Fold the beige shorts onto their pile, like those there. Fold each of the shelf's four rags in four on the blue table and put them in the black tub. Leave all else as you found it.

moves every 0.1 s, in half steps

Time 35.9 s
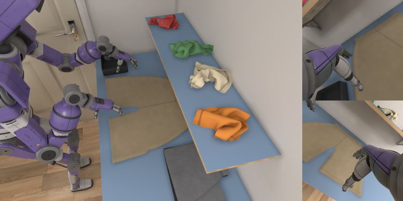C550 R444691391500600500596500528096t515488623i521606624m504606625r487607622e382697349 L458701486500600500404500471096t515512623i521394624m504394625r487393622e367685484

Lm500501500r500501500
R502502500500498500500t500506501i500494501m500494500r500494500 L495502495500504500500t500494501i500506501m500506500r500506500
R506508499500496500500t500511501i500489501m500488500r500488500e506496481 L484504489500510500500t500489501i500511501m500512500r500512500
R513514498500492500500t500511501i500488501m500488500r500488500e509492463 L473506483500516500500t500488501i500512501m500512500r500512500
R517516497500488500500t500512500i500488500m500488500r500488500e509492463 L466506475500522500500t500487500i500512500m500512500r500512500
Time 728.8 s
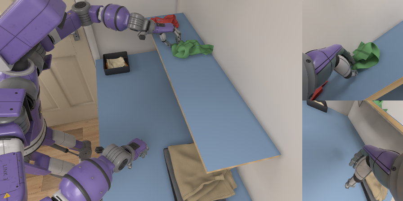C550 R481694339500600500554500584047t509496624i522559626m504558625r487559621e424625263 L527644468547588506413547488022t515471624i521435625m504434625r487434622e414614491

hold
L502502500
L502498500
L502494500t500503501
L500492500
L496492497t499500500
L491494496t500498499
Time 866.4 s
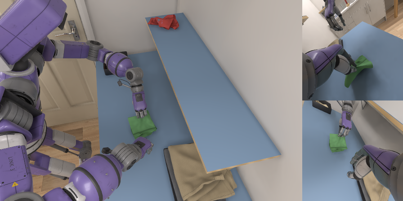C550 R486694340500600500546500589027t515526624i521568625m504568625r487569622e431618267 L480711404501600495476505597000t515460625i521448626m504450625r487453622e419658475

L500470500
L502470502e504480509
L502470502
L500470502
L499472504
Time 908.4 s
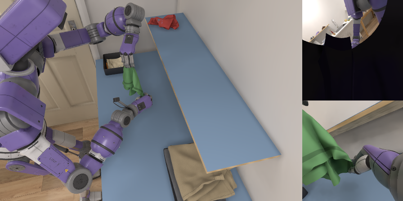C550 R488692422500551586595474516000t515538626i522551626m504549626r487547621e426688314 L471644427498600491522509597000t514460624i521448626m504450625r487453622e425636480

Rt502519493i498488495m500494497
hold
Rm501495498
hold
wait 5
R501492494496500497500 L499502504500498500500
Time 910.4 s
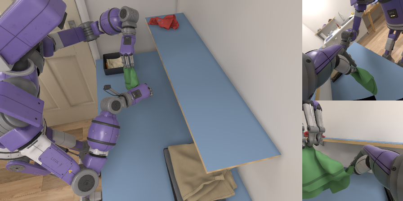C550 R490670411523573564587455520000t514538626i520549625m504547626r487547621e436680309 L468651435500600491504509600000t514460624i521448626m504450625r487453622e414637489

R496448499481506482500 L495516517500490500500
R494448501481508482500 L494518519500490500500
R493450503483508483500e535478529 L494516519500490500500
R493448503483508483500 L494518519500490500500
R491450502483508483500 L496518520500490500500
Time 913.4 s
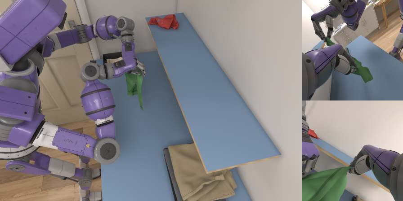C550 R487641411557577530572436526000t514538625i520549625m504547625r487547621e456664330 L469667443502599487484513598000t514460624i521448626m504450625r487453622e401644495

L514532480492500499500
L514532480492500499500
L513530482494500499500
L511526484494500499500
L509522485
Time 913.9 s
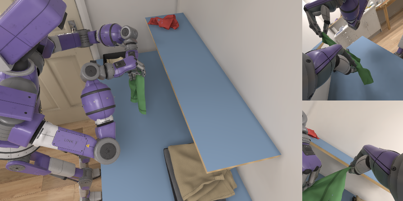C550 R487641411557577530572436526000t514538625i520549625m504547625r487547621e456664330 L472675437503598481485519597000t514460624i521448626m504450625r487453622e403649492

L506516489496498499500
L503510494
hold
hold
hold
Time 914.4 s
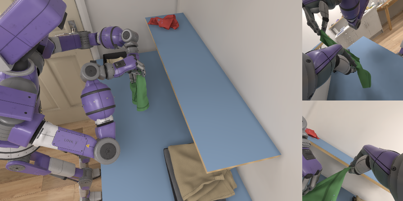C550 R487641411557577530572436526000t514538625i520549625m504547625r487547621e456664330 L473678436503598479484521596000t514460624i521448626m504450625r487453622e403651491

Li499512496
Lt502488495i500506497m500500499r500496501
Lt501502499i500495500m500490501r500489501
Lt501513500i500485500m500487500r500485500
Lt501516500i500484500m500485500r500484499
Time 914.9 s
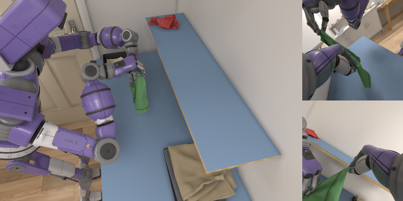C550 R487641411557577530572436526000t514538625i520549625m504547625r487547621e456664330 L473678436503598479484521596005t515462624i521443626m504442625r487443622e403651491

Lm500488500
Lt500506500i500496499m500494500r500493500
hold
hold
Lt500499500
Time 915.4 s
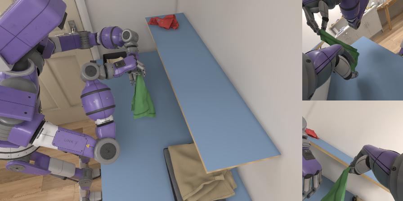C550 R487641411557577530572436526000t514538625i520549625m504547625r487547621e456664330 L473678436503598479484521596029t515475624i521432625m504431625r487431622e403651491

Lt500499500
L500498502
L499496506
L498492510
L495492513
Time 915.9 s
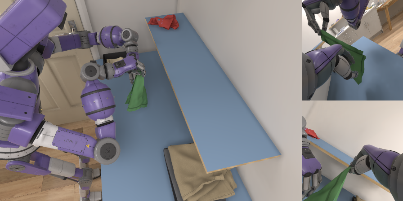C550 R487641411557577530572436526000t514538625i520549625m504547625r487547621e456664330 L473677437503598479484521596028t515475624i521432625m504431625r487431622e403650491

L496494509
hold
hold
hold
L494498511502498500500
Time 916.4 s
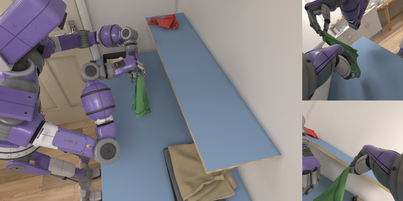C550 R487641411557577530572436526000t514538625i520549625m504547625r487547621e456664330 L473676438503598479484521596028t515475624i521432625m504431625r487431622e402650492

L487494526502494500500
L480490541500488500500
L475490548500486500500
L469488555502484500500
L467488559502484500500
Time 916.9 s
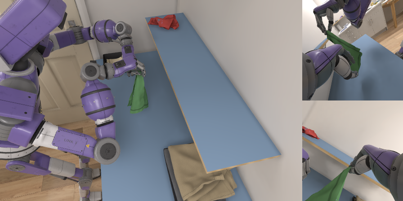C550 R487641411557577530572436526000t514538625i520549625m504547625r487547621e456664330 L467674449505598481474520594028t515475624i521432625m504431625r487431622e391646498

L468486563502482500500
L468486561502482502500
L469486559502484502500
L472488552502486500500
L478490541502488500500
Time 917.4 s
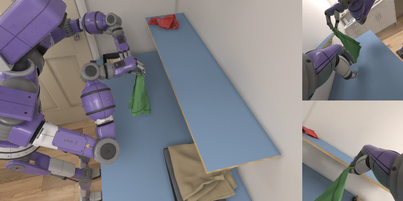C550 R487641411557577530572436526000t514538625i520549625m504547625r487547621e456664330 L458670466508598484459518589028t515475624i521432625m504431625r487431622e376638503

L484492530500490500500
L493496517
hold
hold
hold
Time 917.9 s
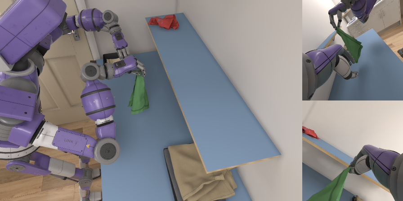C550 R487641411557577530572436526000t514538625i520549625m504547625r487547621e456664330 L456669470509598484455518588028t515475624i521432625m504431625r487431622e372635504

hold
hold
hold
hold
hold
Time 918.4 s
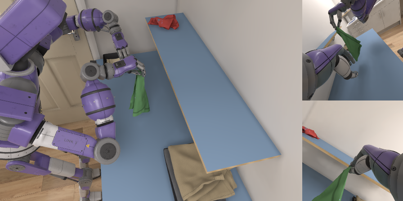C550 R487641411557577530572436526000t514538625i520549625m504547625r487547621e456664330 L456669470509598484455518588028t515475624i521432625m504431625r487431622e372635504

hold
hold
hold
hold
hold
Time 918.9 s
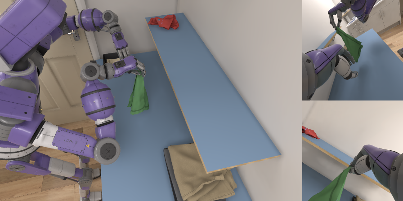C550 R487641411557577530572436526000t514538625i520549625m504547625r487547621e456664330 L456669470509598484455518588028t515475624i521432625m504431625r487431622e372635504

hold
hold
hold
hold
hold
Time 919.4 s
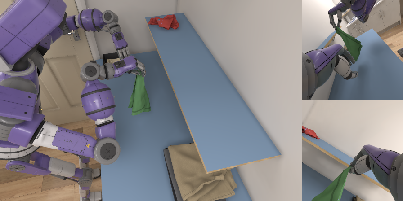C550 R487641411557577530572436526000t514538625i520549625m504547625r487547621e456664330 L456669470509598484455518588028t515475624i521432625m504431625r487431622e372635504

hold
hold
hold
hold
hold
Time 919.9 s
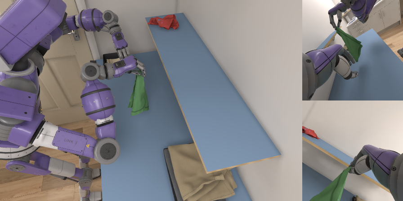C550 R487641411557577530572436526000t514538625i520549625m504547625r487547621e456664330 L456669470509598484455518588028t515475624i521432625m504431625r487431622e372635504

hold
hold
hold
hold
hold
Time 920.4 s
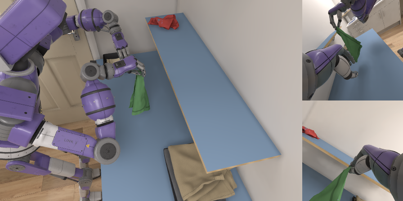C550 R487641411557577530572436526000t514538625i520549625m504547625r487547621e456664330 L456669470509598484455518588028t515475624i521432625m504431625r487431622e372635504

hold
hold
hold
hold
hold
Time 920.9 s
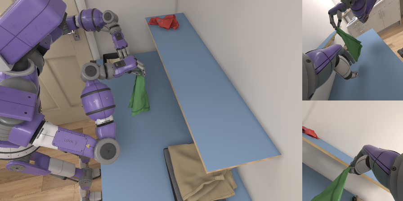C550 R487641411557577530572436526000t514538625i520549625m504547625r487547621e456664330 L456669470509598484455518588028t515475624i521432625m504431625r487431622e372635504

hold
hold
hold
hold
hold
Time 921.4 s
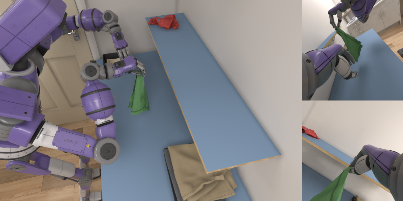C550 R487641411557577530572436526000t514538625i520549625m504547625r487547621e456664330 L456669470509598484455518588028t515475624i521432625m504431625r487431622e372635504

hold
hold
hold
R499500504500504498500
R500500510502508498500
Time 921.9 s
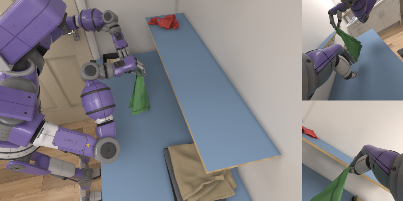C550 R487640412558576529572435525000t514538625i520549625m504547625r487547621e456664331 L456669470509598484455518588028t515475624i521432625m504431625r487431622e372635504

R503502517504512499500
R504504521504516499500
R502504523504520499500
R502504523504520499500
R503504525504520499500
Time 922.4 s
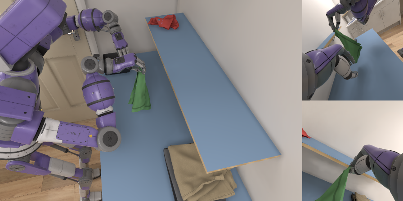C550 R488641417563574523574434510000t514538625i520549625m504547625r487547621e455665342 L456669470509598484455518588028t515475624i521432625m504431625r487431622e372635504

R503504525504522499500
R503504525504522499500
R504502523504520499500
R503504525504520499500e496486542
R503504525504520499500e503476539
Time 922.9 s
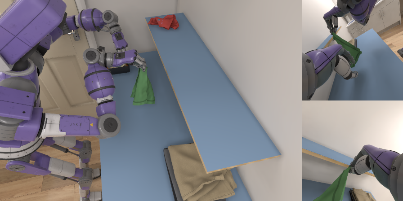C550 R489642424567573513574433492000t514538625i520549625m504547625r487547621e453663355 L456669470509598484455518588028t515475624i521432625m504431625r487431622e372635504

R504504523504520499500e503476537
R504502521504518499500e500478535
R501502516502514498500e494488529
R500502512502510500500e490498522
hold
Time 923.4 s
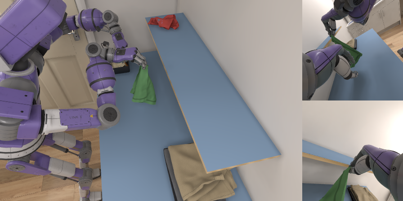C550 R490643428569572506572433480000t514538625i520549625m504547625r487547621e452659364 L456669470509598484455518588028t515475624i521432625m504431625r487431622e372635504

hold
hold
hold
hold
hold
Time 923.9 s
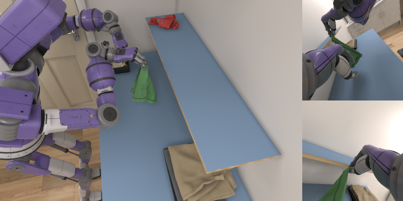C550 R490643428569572506572433480000t514538625i520549625m504547625r487547621e452659364 L456669470509598484455518588028t515475624i521432625m504431625r487431622e372635504

hold
hold
hold
hold
hold
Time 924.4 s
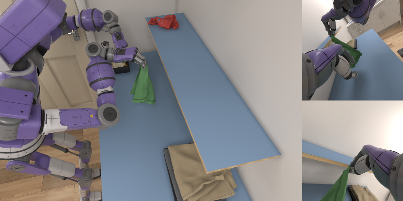C550 R490643428569572506572433480000t514538625i520549625m504547625r487547621e452659364 L456669470509598484455518588028t515475624i521432625m504431625r487431622e372635504

hold
hold
hold
hold
hold
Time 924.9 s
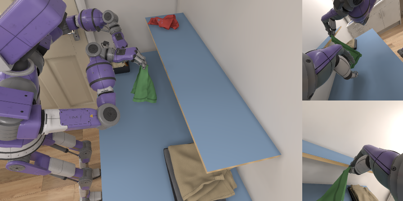C550 R490643428569572506572433480000t514538625i520549625m504547625r487547621e452659364 L456669470509598484455518588028t515475624i521432625m504431625r487431622e372635504

hold
hold
hold
hold
hold
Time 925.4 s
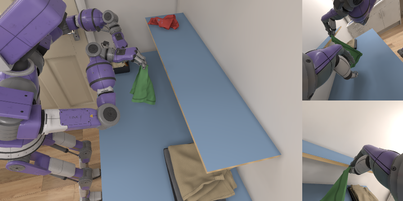C550 R490643428569572506572433480000t514538625i520549625m504547625r487547621e452659364 L456669470509598484455518588028t515475624i521432625m504431625r487431622e372635504

hold
hold
hold
hold
hold
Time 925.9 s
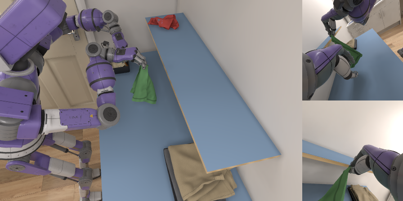C550 R490643428569572506572433480000t514538625i520549625m504547625r487547621e452659364 L456669470509598484455518588028t515475624i521432625m504431625r487431622e372635504

hold
hold
hold
hold
hold
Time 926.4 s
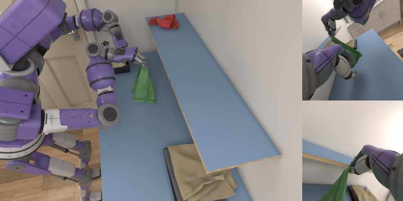C550 R490643428569572506572433480000t514538625i520549625m504547625r487547621e452659364 L456669470509598484455518588028t515475624i521432625m504431625r487431622e372635504

hold
hold
hold
hold
hold
R502500500 L502504500497494504500t500501500i500499500m500499500r500499500
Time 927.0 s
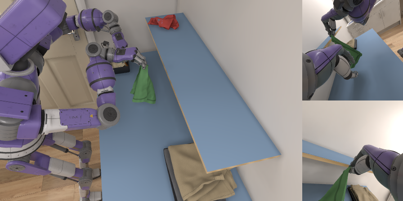C550 R490643428569572506572433480000t514538625i520549625m504547625r487547621e452659364 L456669470508598484455518587028t515475624i521432625m504431625r487431622e372635504

R502500502500502500500 L504508503493488505500
R504500503 L506510503490484508500
L506512503488480510500
R504500501e507492497 L506514503484474511500
R504500503e509490498 L505514505484472511500
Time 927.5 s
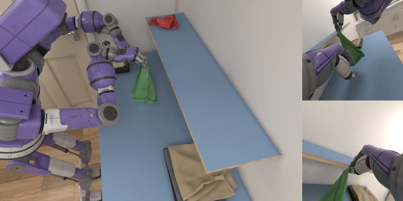C550 R491643428569572505572433480000t514538625i520549625m504547625r487547621e452658364 L458672470503596474437523574030t515475624i521431625m504430625r487430622e371635504

R504498503e504494501 L507514505484474511500
R504500503e502494500 L507514505484474511500
R506500501e504494501 L505514505484472511500
R506500501500502500500e504494501 L504516503484472511500
R504500501e504494501 L504514503484472511500
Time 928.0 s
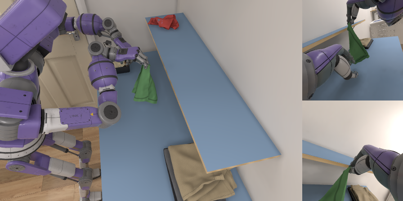C550 R492643429569572505571433479000t514538625i520549625m504547625r487547621e453657364 L459676471502591460418524552030t515475624i521431625m504430625r487430622e367635505

R504498503e504492501 L504512503484472511500
R504500503e504494499 L502514502484472511500
R504500503e502494500 L501514504482472511500
R504502503e502494500 L501514504482474511500
R504502503e504494501 L502512502484474511500
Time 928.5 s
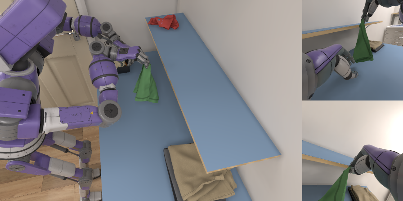C550 R493643430569572505571433479000t514538625i520549625m504547625r487547621e454655364 L460679471504584446405521525030t515475624i521431625m504430625r487430622e363632505

R506500501e504494501 L500512500484472511500
R506498501500502500500e504492501 L498512500484470507500
R504498503e504492501 L498510498485470503500
R502500502e502494500 L499512494486470501500
R504500503e502494498 L500512488484470501500
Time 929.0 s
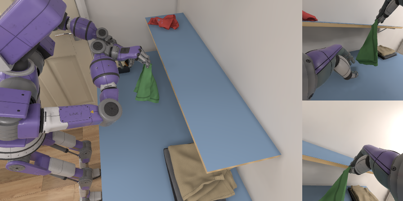C550 R494643430569572504571433479000t514538625i520549625m504547625r487547621e455653364 L460682470517575437402518494030t515475624i521431625m504430625r487430622e359628505

R506502503e504492499 L501510484484470501500
Re504494499 L502510480486470501500
R504500501 L502510480486470501500
R504498501 L500510480487474502500
Re504492501 L502506480488478498500
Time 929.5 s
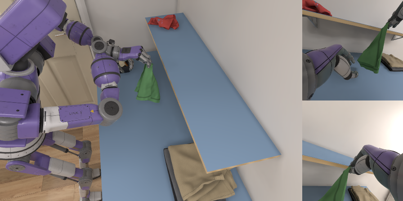C550 R495643431569572504571433479000t514538625i520549625m504547625r487547621e456652364 L461684465534567434407514467030t515475624i521431625m504430625r487430622e357625505

R502500502500502500500 L504502478490480498500
R504500503 L503508474489478502500
R504500503e504492501 L504510468487472504500e510512500
R504500501e507488497 L503510464486470501500
R504500501e504490499 L505506460484468499500
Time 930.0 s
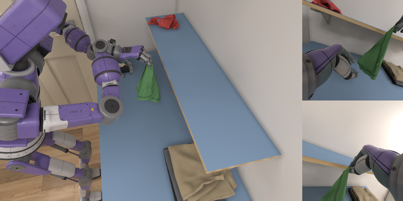C550 R496643431569572503571433478000t514538625i520549625m504547625r487547621e457649364 L463686457550559436418508443030t515476624i521431625m504430625r487430622e359628505

R504500503e502492500 L503510462486470501500
R504500503e504492501 L502510466487474502500
R504500503e504494501 L502506470489478502500
Re502494500 L502504478492484500500
L500502488494490499500
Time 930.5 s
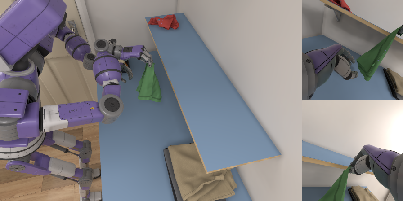C550 R497643432569572503571433478000t514538625i520549625m504547625r487547621e458647364 L464687449562553442431501427030t515475624i521431625m504430625r487430622e364637504

hold
L500500498
hold
hold
hold
hold
